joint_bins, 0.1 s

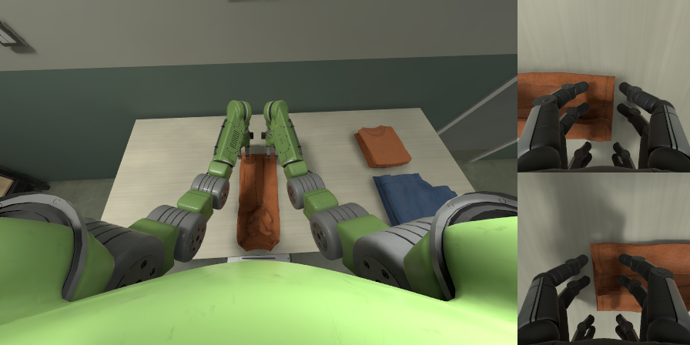R joints -15 26 13 63 134 128 -31, 582 -64 66, 0 0 -100, -100 0 0, 43, tips 19 -30 147, 18 30 147, -18 30 147, -18 -30 147. L joints -14 25 16 61 134 128 -32, 582 71 66, 0 0 -100, 100 0 0, 43, tips 18 29 147, 18 -30 146, -18 -30 147, -18 30 147. Torso joints 757. Base. Head 0 63. Camera 97 0 783, 45 0 -89, 0 -100 0

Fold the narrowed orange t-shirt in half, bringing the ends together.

128 129 126 127 130 125 130 88 128 128 128 128 128 128 128 128 128 128 128 128 128 129 126 127 130 125 130 89 128 129 128 128 128 128 128 128 128 128 129 128 128 128 128 128 128 128
